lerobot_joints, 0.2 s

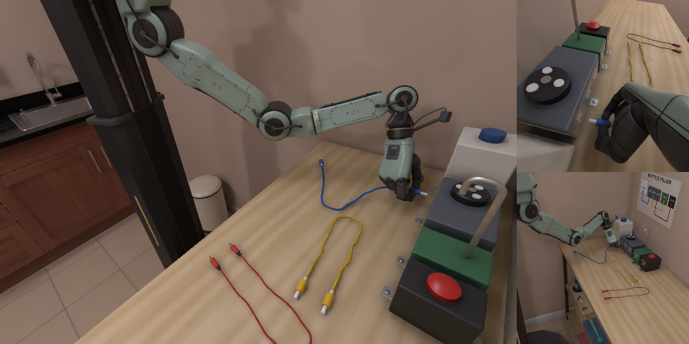R joints -7 44 61 -27 -100 133, 794 -12 39, 50 7 -86, -48 -81 -34, 2, tips 20 41 129, 24 69 130, 8 55 76, -14 52 67. Torso joints 630. Base. Camera 580 -653 520, -30 77 -56, 95 30 -9
{"j1.pos": -7.4, "j2.pos": 44.2, "j3.pos": 60.8, "j4.pos": -27.0, "j5.pos": -100.4, "j6.pos": 133.0, "grip.pos": 1, "thumb_x.pos": 20.2, "thumb_y.pos": 41.2, "thumb_z.pos": 129.1, "index_x.pos": 24.3, "index_y.pos": 69.4, "index_z.pos": 130.4, "middle_x.pos": 8.3, "middle_y.pos": 54.5, "middle_z.pos": 75.6, "ring_x.pos": -13.6, "ring_y.pos": 52.3, "ring_z.pos": 67.3, "t1.pos": 630.0, "forward.pos": 0.0, "left.pos": 0.0, "turn_left.pos": 0.0}

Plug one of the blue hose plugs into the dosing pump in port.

{"j1.pos": -7.5, "j2.pos": 45.5, "j3.pos": 57.8, "j4.pos": -28.1, "j5.pos": -98.9, "j6.pos": 136.5, "grip.pos": 0, "thumb_x.pos": 22.7, "thumb_y.pos": 51.4, "thumb_z.pos": 124.5, "index_x.pos": 25.9, "index_y.pos": 60.9, "index_z.pos": 126.1, "middle_x.pos": 8.3, "middle_y.pos": 54.5, "middle_z.pos": 75.7, "ring_x.pos": -13.6, "ring_y.pos": 51.9, "ring_z.pos": 66.8, "t1.pos": 630.0, "forward.pos": 0.2, "left.pos": 0.0, "turn_left.pos": 0.0}
